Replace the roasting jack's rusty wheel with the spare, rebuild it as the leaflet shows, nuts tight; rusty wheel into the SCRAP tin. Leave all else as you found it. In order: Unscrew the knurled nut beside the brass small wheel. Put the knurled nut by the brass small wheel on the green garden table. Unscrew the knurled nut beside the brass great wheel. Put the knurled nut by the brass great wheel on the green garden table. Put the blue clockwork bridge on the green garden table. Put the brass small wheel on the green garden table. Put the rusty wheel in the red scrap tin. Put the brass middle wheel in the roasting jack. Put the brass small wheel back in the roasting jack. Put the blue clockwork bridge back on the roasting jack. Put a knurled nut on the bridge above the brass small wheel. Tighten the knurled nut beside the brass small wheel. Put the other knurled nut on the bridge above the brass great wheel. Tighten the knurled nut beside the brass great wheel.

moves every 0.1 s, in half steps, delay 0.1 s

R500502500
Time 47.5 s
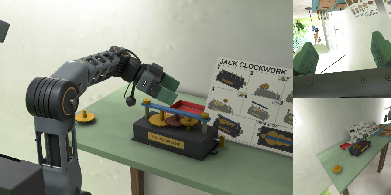C524 R518643580586548486513505599094e443613509

B505500500
B516500500
B531500500
B544500500
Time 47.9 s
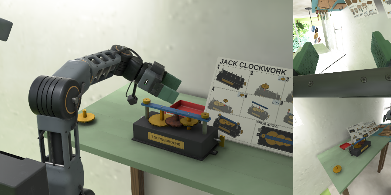C524 R520643584586548486513505599094e445613512

B552500500
B555500500
B553500500
B546500500
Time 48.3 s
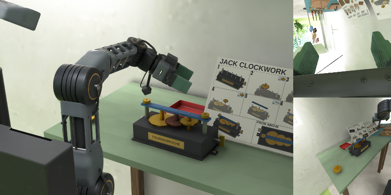C524 R532643603586548486513505599094e455613530

B534500500
B519500500
hold
hold
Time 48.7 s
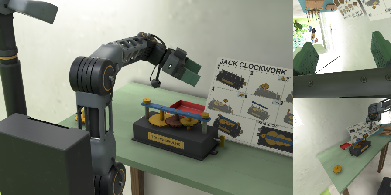C524 R538644614586548486514505599094e463613544

hold
hold
hold
hold
R506516510520510503460
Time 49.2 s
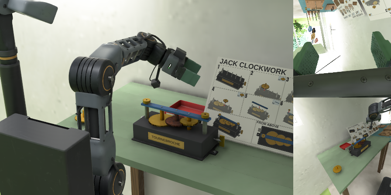C524 R538643614586548486513505599094e463613544

R510528517542524504460
R512532519563538504460
R509528516579550506500
R507524512582556509460
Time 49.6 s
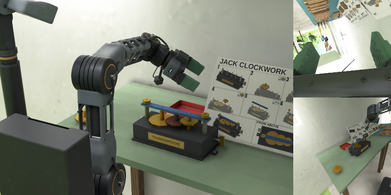C524 R539648617583554486530477593087e464613547

R507522512580560508466
R507522512578564510500
R505522513576566509500
R506522512573570511500
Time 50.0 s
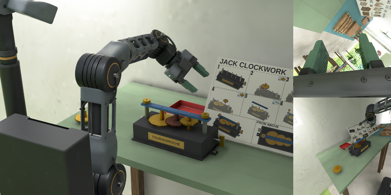C524 R541652620573568488565437542051e467614551

R506522512570572510500
R506522512565576511500
R506522512563578512500
R506522512561580512500
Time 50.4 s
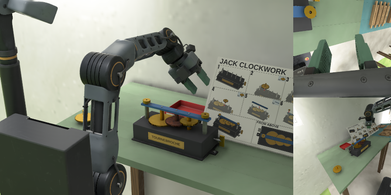C524 R542657622561579490573440468044e469614555

R506522512557582513500
R504522511552584514500
R506520512550586514500
R504522511546590515500
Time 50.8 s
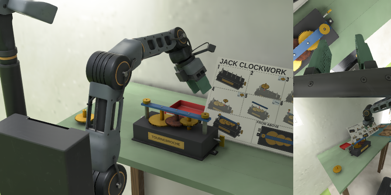C524 R543661625547588492538473412044e473615559

R504522511542592516500
R505522513540592515500
R506520512535592516500
R504520511531594517500
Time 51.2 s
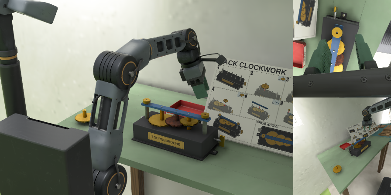C524 R544666628532595495472504404044e478617563

R504522511527596518500
R504522511523596518500
R504522511518596519500
R506526512514598520500
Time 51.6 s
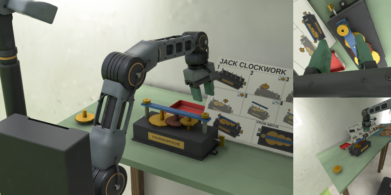C524 R545670630516599497415512449044e483619567

R505528513510592519500
R506528512507566514500
R504524507504538509500
R503514505501516504500
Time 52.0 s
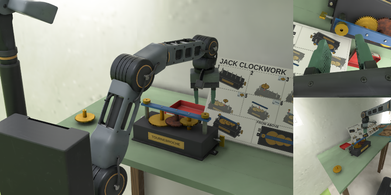C524 R546675633501600500401501512044e488622571

R501506502500504500500
hold
hold
hold
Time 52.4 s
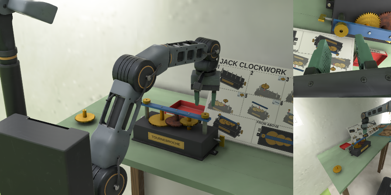C524 R546677634500600500402500519044e489623572

hold
hold
R500504500
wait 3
R501518496
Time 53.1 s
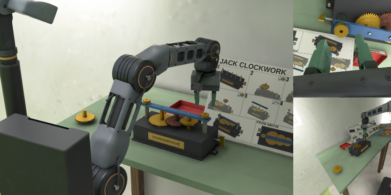C524 R546677634500600500402500519044e489623572

R500534492
R499542494
R499542496500502500460
R500540498500502500460
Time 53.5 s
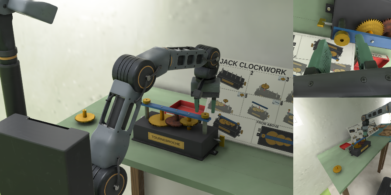C524 R546684632500600500402500519044e489623571

R500532498500500500460
R500518500
hold
R500502500500500500464
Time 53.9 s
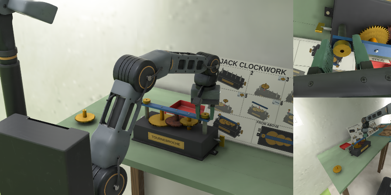C524 R546689632500600500402500519032e490623572

hold
hold
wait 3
R500502500500454500500
R500502500500408500500
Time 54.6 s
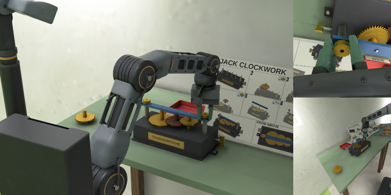C524 R546689632500600500402500519026e490623572

R500502500500390500500
R500502500500390500500
R500502500500390498500
R500502500499390498500
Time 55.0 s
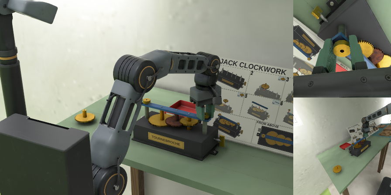C524 R546689632499600500415500447026e490623572

R500502500499388498500
R502502500500388498500
R502502500500390498500
R502502500500390498500
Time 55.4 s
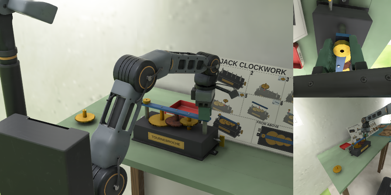C524 R546689632499600500483500401026e490623572

R502502500500390498500
R502502500500390498500
R502502500500388498500
R501502502500388498500
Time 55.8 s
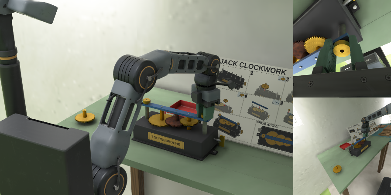C524 R546689632499600500562500421026e490623572

R501502502500390498500
R501502502500390498500
R501502502500390498500
R501502502500390498500
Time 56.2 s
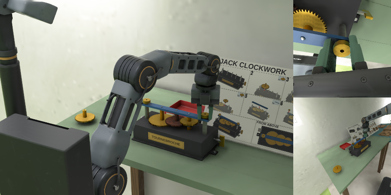C524 R546689632499600499600501493026e490624572

R501502502500388498500
R501502502500388498500
R501502502502390499500
R500502502502390499500
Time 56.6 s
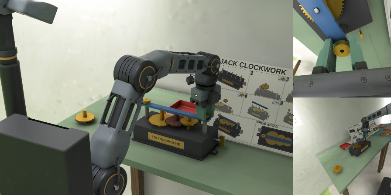C524 R546689632499600499572501570026e490624572

R500502502502390499500
R500502502502390499500
R500502502502390499500
R500502500502396499512
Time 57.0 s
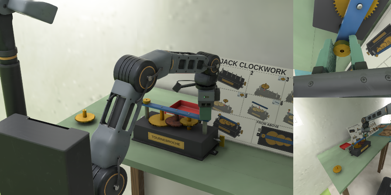C524 R546689632499600499497501600026e490624572

R500502500502428499500
R500502500502468499500
R500502500502506500500
R502502500500538500500
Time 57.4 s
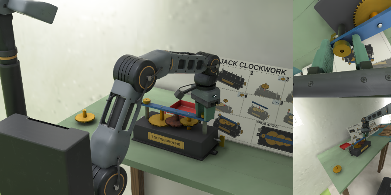C524 R546689632500600500446500584038e489623572

R502502500500572500500
R500502500500598500500
R500500500502610500500
R500502500502610500500
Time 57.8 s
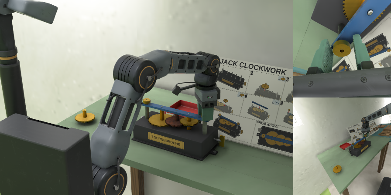C524 R546689632500600500492500600038e490623572

R500502500500610502500
R500502500500610502500
R500502500500610500500
R500502500500610500500
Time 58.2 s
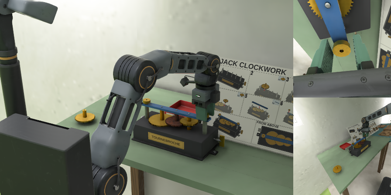C524 R546689632500600500569500573038e490623572

R500502500500612500500
R500502500502612500500
R500502500502610500500
R500502500500610502500
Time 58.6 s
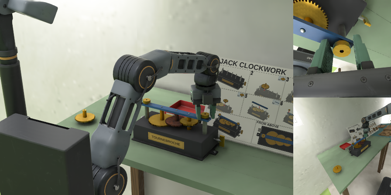C524 R546689632501600500600500497038e489623572

R500502500500610502500
R500502500502610500500
R500502500502610500500
R500502500500610500500
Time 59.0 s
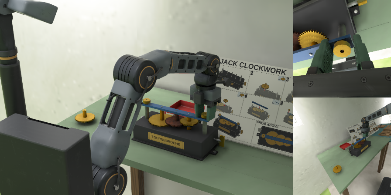C524 R546689632500600500565500424038e490623572

R500502500500610502500
R500502500502610500500
R500502500502610500500
R500500500500612500500
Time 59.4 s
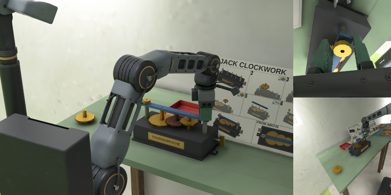C524 R546689632500600500488500401038e490623572

R500502500500612502500
R500502500502610500500
R500502500502610500500
R500502500500608500462
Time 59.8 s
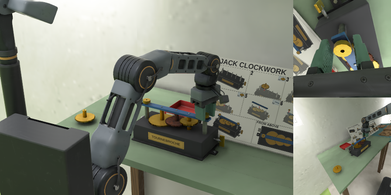C524 R546689632500600500418500443038e490623572

R500502500500598502500
R500502500500582500500
R500502500500548500500
hold
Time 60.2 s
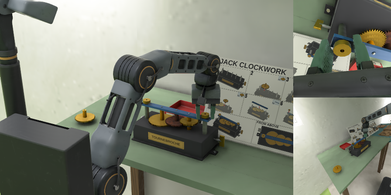C524 R546689632500600500401500513038e490623572

hold
hold
hold
hold
R500502500500454500500
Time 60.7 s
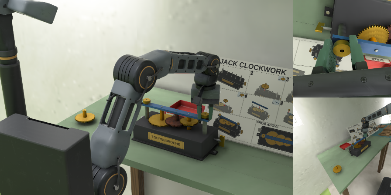C524 R546689632500600500402500519027e490623572

R500502500500408500500
R500502500500390500500
R500502500500390498500
R502502500500390498500
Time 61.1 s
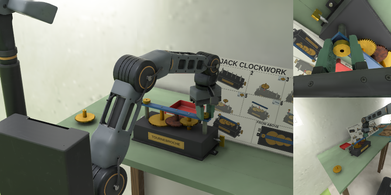C524 R546689632500600500410500455027e490623572

R502502500500390500500
R502502500500390498500
R502502500500388498500
R502502500500388498500
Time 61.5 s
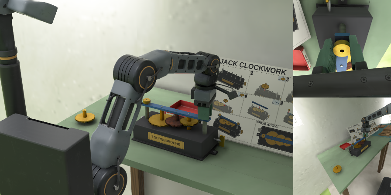C524 R546689632499600500473500404026e490623572

R502502500500390498500
R502502500500390498500
R502502500500390498500
R501502502500390498500
